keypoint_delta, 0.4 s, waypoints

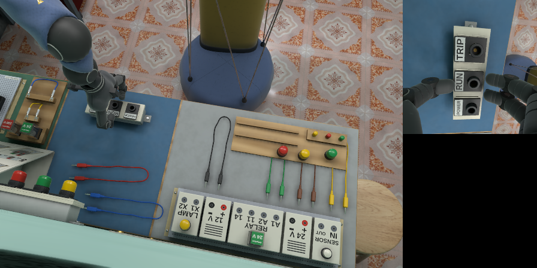R -285 897 419, 3 100 9, 19 -9 98, 48, tips 0 -36 159, 15 35 161, -15 35 161. Base. Camera 949, -2 94 34, 100 2 0

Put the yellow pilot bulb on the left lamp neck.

R515461509492495476493506485t500500500i500500500m500501500 B500500500
